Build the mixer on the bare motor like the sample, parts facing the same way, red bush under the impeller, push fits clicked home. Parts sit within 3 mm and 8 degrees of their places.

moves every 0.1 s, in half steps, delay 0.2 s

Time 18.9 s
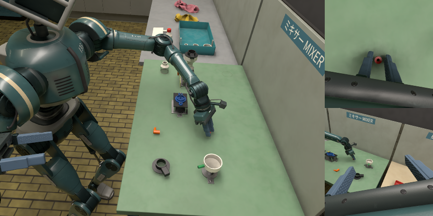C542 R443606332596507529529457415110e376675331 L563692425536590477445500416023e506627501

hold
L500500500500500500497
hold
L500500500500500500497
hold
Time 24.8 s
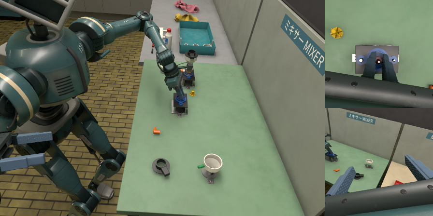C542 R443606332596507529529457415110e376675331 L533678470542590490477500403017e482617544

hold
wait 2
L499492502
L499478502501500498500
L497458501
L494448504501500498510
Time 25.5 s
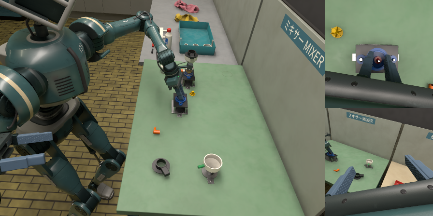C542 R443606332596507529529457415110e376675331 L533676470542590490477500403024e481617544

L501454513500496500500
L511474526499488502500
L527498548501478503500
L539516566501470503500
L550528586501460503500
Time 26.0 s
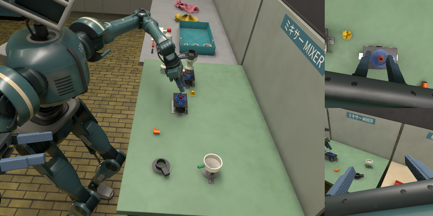C542 R443606332596507529529457415110e376675331 L535667475543590494485500401034e478615547

L555534597499456502500
L547540583499462502500
L537542561499472502500
L525540534
L513532514500494500500
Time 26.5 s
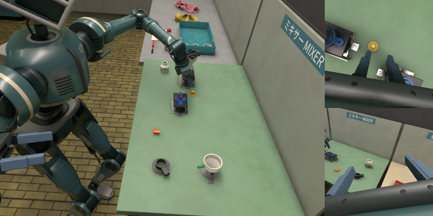C542 R443606332596507529529457415110e376675331 L547677496540591507518499402034e476617549

L503518503
L500506500
hold
hold
L504510500
L509524499
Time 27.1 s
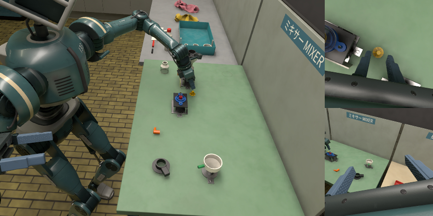C542 R443606332596507529529457415110e376675331 L549681498540591508520499402034e476618548

L513538501
L515542500e515500489
L513538501e514504488
L511524500e510504491
L504514502
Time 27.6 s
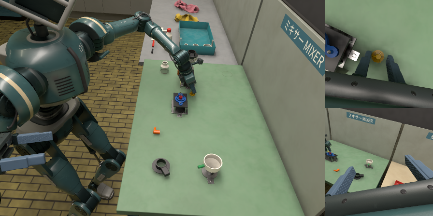C542 R443606332596507529529457415110e376675331 L552689498540591508520499402034e479619546

hold
hold
hold
L502500501500500500492
hold
hold
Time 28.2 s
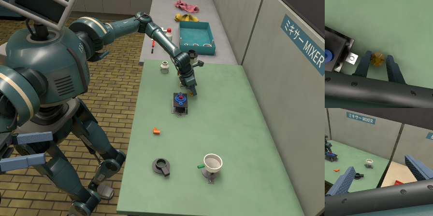C542 R443606332596507529529457415110e376675331 L552691499540591508520499402034e480619545

L500500500500500500492
hold
L500500500500500500492
hold
L500500500500500500495
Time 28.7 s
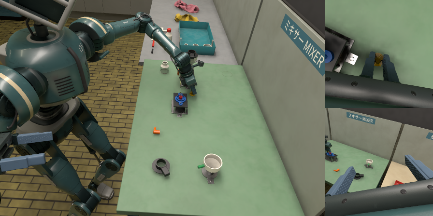C542 R443606332596507529529457415110e376675331 L553691499540591508520499402014e480619545

hold
hold
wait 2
L500486500
L499470497
L496448494500502500500
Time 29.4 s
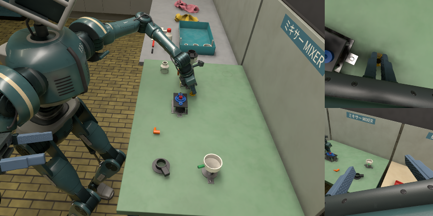C542 R443606332596507529529457415110e376675331 L552691499540591508520499402011e480619546

L489434489502504501500
L481418479500508500500
L473414467500512500500
L465426459500514500500
L461446453500516500500
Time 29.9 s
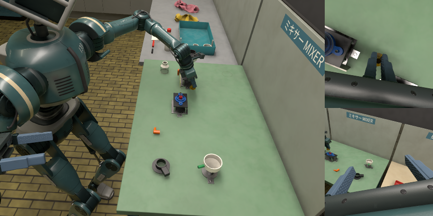C542 R443606332596507529529457415110e376675331 L550674495541591506516499401011e477616548

L449470440499520502500
L438490426499524502500
L434500424500526500500
Re498500499 L443502435500524500500e516494487
L457502452500518500500
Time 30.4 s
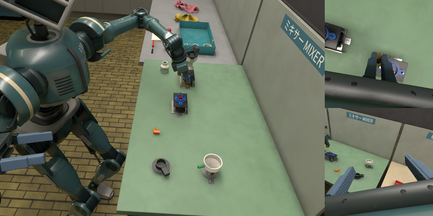C542 R443606332596507529529457415110e376675331 L535665478541591498496500400011e479615546

L475500468499510502500
L487500484499506502500
hold
hold
hold
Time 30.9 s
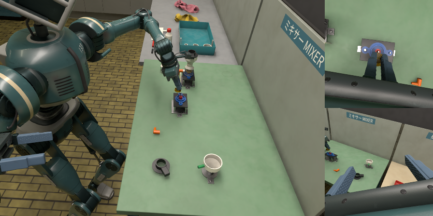C542 R443606332596507529529457415110e376675331 L528665470540591494486500401011e481614544

L515506500500498500500
L527512498
L525518497
L515520500
L506522500499500497500
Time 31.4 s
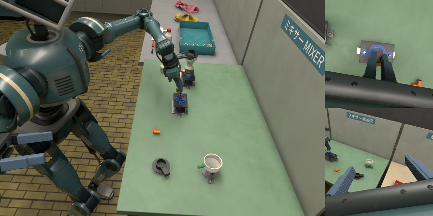C542 R443606332596507529529457415110e376675331 L532666470540591494487500401011e483615543

L503522499
L500522500
L500520500
L500512500
hold
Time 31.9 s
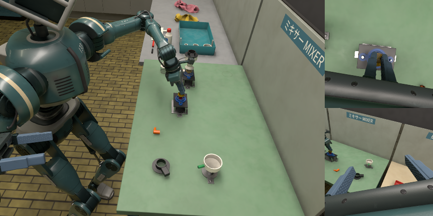C542 R443606332596507529529457415110e376675331 L533673470541591494487499401011e483616543

L500504500
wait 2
L502512501
L504520502
L504528502501500503500
L506536502
L506544502
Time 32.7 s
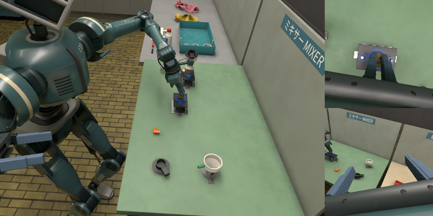C542 R443606332596506529529457415110e376675331 L533673470542591494487499401011e483616543

L507550503
L507550503
hold
hold
L506540502
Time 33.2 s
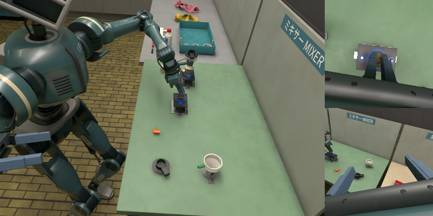C542 R442606332596506529529457415110e376675331 L533673470543590494487500401011e483617543

L506532502
L504520502
L502508501
L502500501
L502496501
L502494501
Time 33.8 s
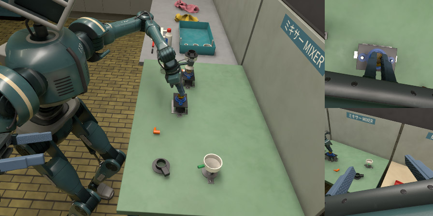C542 R443606332596507529529457415110e376675331 L533673470541591494487500401011e483617543

hold
hold
L502496501
L502498501499498497511
hold
L500502500500500500500
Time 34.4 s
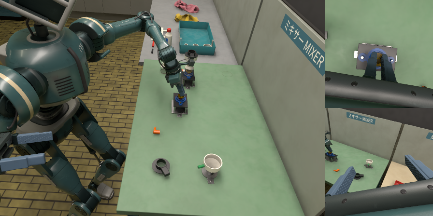C542 R443606332596507529529457415110e376674331 L533673470541591494487500401017e483617543

hold
hold
hold
L497488501
L496472500
L493456501
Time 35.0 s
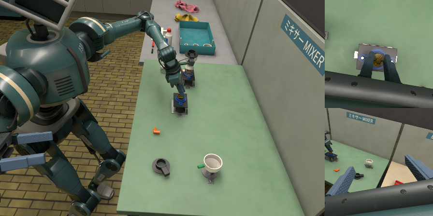C542 R443606332596507529529457415110e376675331 L533672470541591494487500401022e483616543

Re500500500 L491450507500502500540e492480508
L489462526502506501540
L487480547501510503540
L482498575499516502533
L478506599500520500500
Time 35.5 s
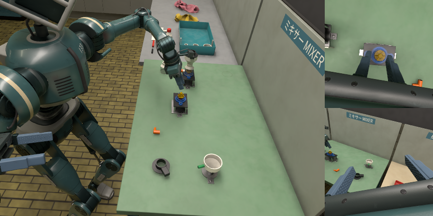C542 R443606332596507529529457415110e376675331 L531663475540591493483500401042e478614547

L473510615500524500500
L471510620499526502500
L469510626499528502500
L469508626502528501500e379510525
L469508624502528501500e395516512
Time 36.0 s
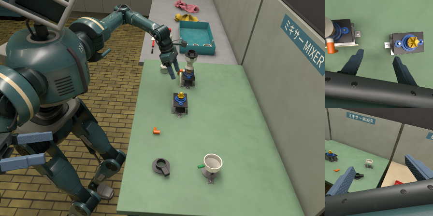C542 R443606332596507529529457415110e376675331 L523665507537592483461499408066e446616561

L471510625502528501500
L469510624500528500500
L469512624502528501500
L470508618502528501500e460514496
L475510607502526501500
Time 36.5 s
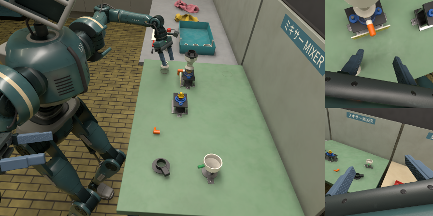C542 R443606332596507529529457415110e376674331 L514667540531592476439500421066e423618562

L480518583500520500500
L487526557500514500500
L496530531502508501500
L501530513
L502518501
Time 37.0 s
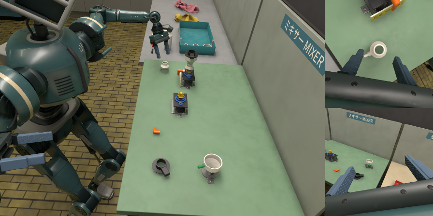C542 R443606332596507529529457415110e376675331 L510672556528592472429500429066e420620562

hold
hold
L500500500
L500502500
L502510496500502500500
L504520491
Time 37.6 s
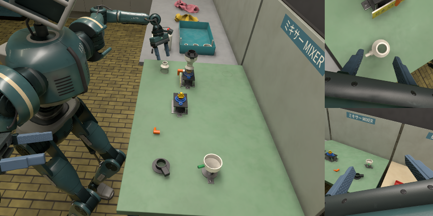C542 R443606332596507529529457415110e376675331 L511675556528592472429500430066e421620562

L509534484
L510544481500502500500e511512500
L510546481e517510501
L511540483e517506501
L507532488
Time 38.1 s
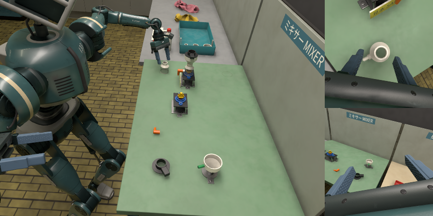C542 R443606332596507529529457415110e376675331 L512682553527592472428500431066e424622562

L506522492
L503512497
hold
L500500500
hold
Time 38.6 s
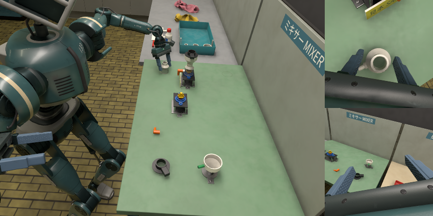C542 R443606332596507529529457415110e376675331 L514689550527592472428500431066e426622562

L500500500500502500493
hold
L500500500500500500493
hold
L500500500500500500493
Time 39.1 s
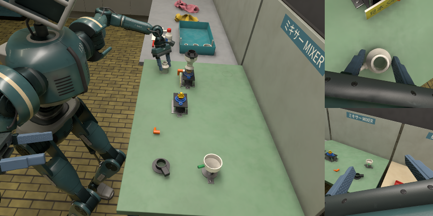C542 R443606332596507529529457415110e376675331 L514689550527592471427500431053e426622562

hold
L500500500500500500493
hold
L500500500500500500493
L500500500500500500504
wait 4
L500484500
L502468496500498500500
L503450482500490500500
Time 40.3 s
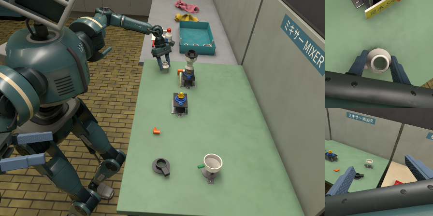C542 R443606332596507529529457415110e376675331 L514688550527592471427500431049e426621562

L508442460500478500500
L514452430500460500500e496492500
L521466405500444500500e513492501
L524474393501438498500e534490501
L523476388500436500500e556490502
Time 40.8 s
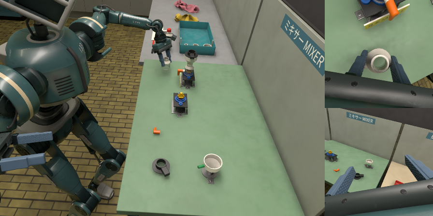C542 R443606332596507529529457415110e376675331 L516676540532592478444500417049e425619563

L521476389498436499500
L521476389498436499500
L520476385498432499500
L522474381500428500500
L521474374500426500500
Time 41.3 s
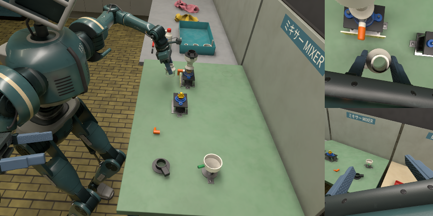C542 R443606332596507529529457415110e376675331 L523669508539592501503500400049e448616561

L519472371500426500500
L517474377498428499500e655480379
L515476391498438499500e619478383
L511482411500450500500e586478395
L507488438500464500500e553490425
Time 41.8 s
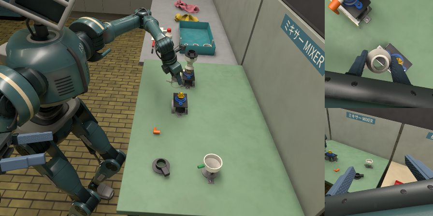C542 R443606332596507529529457415110e376674332 L528663479532592522557500418049e490612536

L504492465498478499500
L500496485498490499500
hold
hold
hold
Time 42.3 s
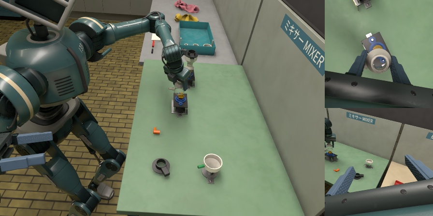C542 R443606332596507529529457415110e376675331 L529661468526592529575500433049e497610525

hold
L509506510
L518514519
L519522521499502502500
L515528515
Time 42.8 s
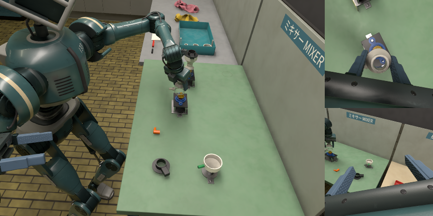C542 R443606332596507529529457415110e376675331 L531662470526592529575500433049e497611526

L508534508
L501538503
L500534500
L500526500
L500522500
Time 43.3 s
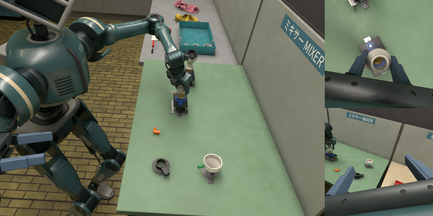C542 R443606332596507529529457415110e376675331 L533671472526592528574500433049e496614528

L500518500
L500512500
hold
hold
L502514501
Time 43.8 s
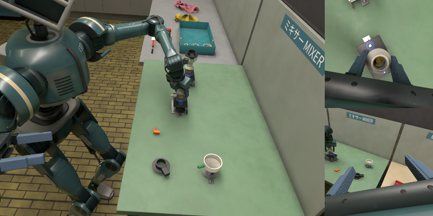C542 R443606332596507529529457415110e376675331 L533674472526592528574500433049e496615528

L502524501
L503532503
L505538504
L507538505
hold
hold
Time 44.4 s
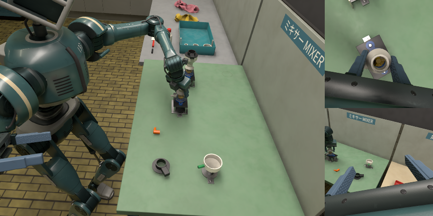C542 R442606332596506529529457415110e376675331 L533674472527592529574499433049e496616527

L505530504
L504520502
L504510502
L502500501
L502494501
L502490501
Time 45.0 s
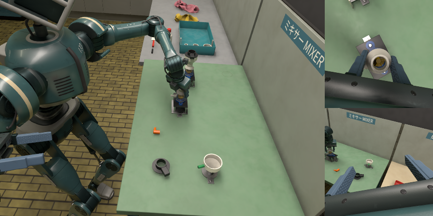C542 R443606332596507529529457415110e376675331 L533674472526592529574500433049e496616527

hold
hold
L502498501
L502502501501500498513
hold
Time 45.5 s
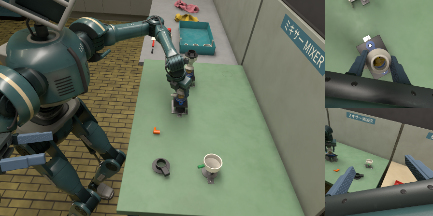C542 R443606332596507529529457415110e376674331 L533674472525593528574500433049e496616528

hold
L498502499
hold
hold
hold
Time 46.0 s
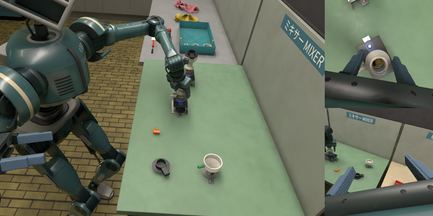C542 R443606332596507529529457415110e376675331 L533674472526592528574500433062e496616528

L500486500e502488501
L499470497
L497452497
L496444494500500500522
L500444485500504500500
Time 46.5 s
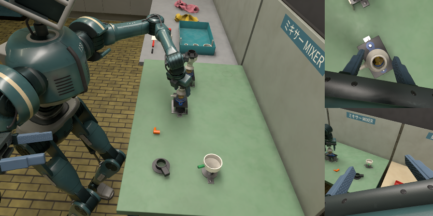C542 R443606332596507529529457415110e376674331 L532667471526592528574500433062e496613528

L502452468500510500500
L510474441501520498500
L518494412501528498500
L522508386501538498500e537494418
L525510369502544496500e535490402
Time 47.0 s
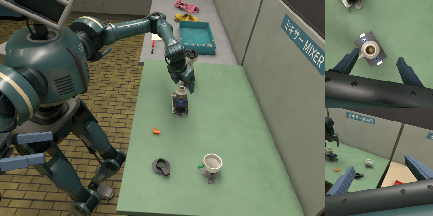C542 R443606332596507529529457415110e376674331 L534659460530592525565499424084e501610519

L525510363500546496500
L525510363500548496500
L527510364499548497500
L526510361499548497500
L526510361500546496500
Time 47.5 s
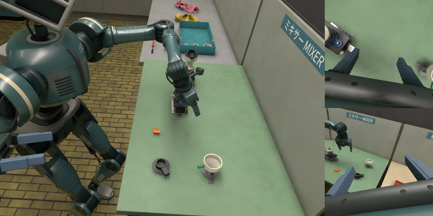C542 R443606332596507529529457415110e375675330 L541661425540591511528499404084e508609493

L525510359500548496500
L524512365500546496500
L523512373497544497500
L520518396497536497500
L517526423499526497500
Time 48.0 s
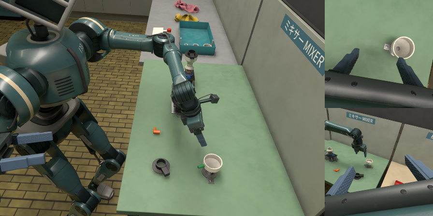C542 R443606332596507529529457415110e375675330 L548664387543590492484499401084e506612466

L514532456499516497500
L510530481
L506520496
hold
hold
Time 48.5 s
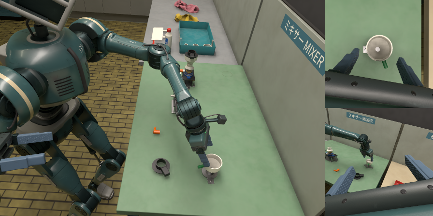C542 R443606332596507529529457415110e375675330 L551670378544589488475499403084e503617456

hold
L507512499500498500500
L515524495500496500500
L523540492500494500500
L525544491500494500500
L520538493
